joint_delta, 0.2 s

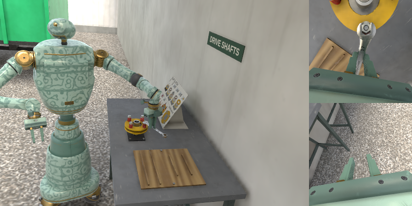R joints 36 54 -65 127 31 -82 -86, 456 -219 76, 71 4 -70, 5 -100 0, 33. L joints 69 41 -50 57 99 -116 59, 581 418 131, 3 1 -100, -23 97 0, 18. Torso joints 378. Base. Camera 1786 -248 890, -80 44 -40, 44 89 10

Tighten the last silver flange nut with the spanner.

L499495502505501496452482
